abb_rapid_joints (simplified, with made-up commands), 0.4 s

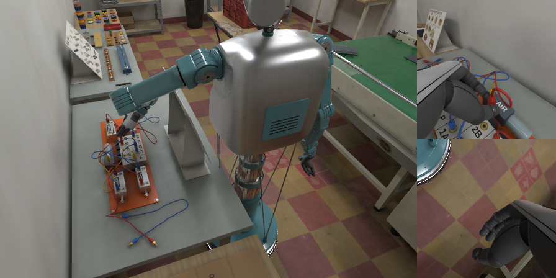R joints -14 14 0 33 0 -23 0, -22 -415 569, -68 -22 -70, 73 -11 -67, 25, tips 15 27 124, 21 67 125, 4 67 126. L joints 22 70 -55 104 35 -111 -151, 263 570 948, 25 63 -74, 93 -36 0, 2, tips 16 -34 124, 16 -58 125, 7 -45 63. Torso joints 436. Base. Camera -797 554 1795, 69 -28 -67, -36 -93 2
T_ROB_R: MoveAbsJ [-13.9,14.3,-0.3,33.3,-0.2,-23.0,0.4], v10, fine, tool0;
T_ROB_R: g_MoveTo 25.0;
T_ROB_R: Set_thumb [15.1,26.8,124.1];
T_ROB_R: Set_index [21.1,66.5,125.2];
T_ROB_R: Set_middle [4.2,67.2,125.6];
T_ROB_L: MoveAbsJ [21.8,69.7,-55.4,103.8,35.2,-111.1,-150.9], v10, fine, tool0;
T_ROB_L: g_MoveTo 1.8;
T_ROB_L: Set_thumb [16.1,-34.4,123.8];
T_ROB_L: Set_index [15.9,-57.7,124.9];
T_ROB_L: Set_middle [6.6,-44.8,63.0];
Set_torso [435.6];
Set_base [0.0,0.0,0.0];

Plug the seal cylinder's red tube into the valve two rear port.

T_ROB_R: MoveAbsJ [-13.9,14.3,-0.4,33.1,-0.1,-22.9,0.4], v10, fine, tool0;
T_ROB_R: g_MoveTo 25.3;
T_ROB_R: Set_thumb [15.2,26.7,124.2];
T_ROB_R: Set_index [21.0,66.7,125.3];
T_ROB_R: Set_middle [4.2,67.4,125.0];
T_ROB_L: MoveAbsJ [17.9,66.9,-58.1,99.4,32.1,-105.6,-147.6], v150, fine, tool0;
T_ROB_L: g_MoveTo 0.0;
T_ROB_L: Set_thumb [17.2,-48.4,119.8];
T_ROB_L: Set_index [18.9,-42.7,119.9];
T_ROB_L: Set_middle [6.6,-44.3,63.2];
Set_base [0.1,0.0,0.0];
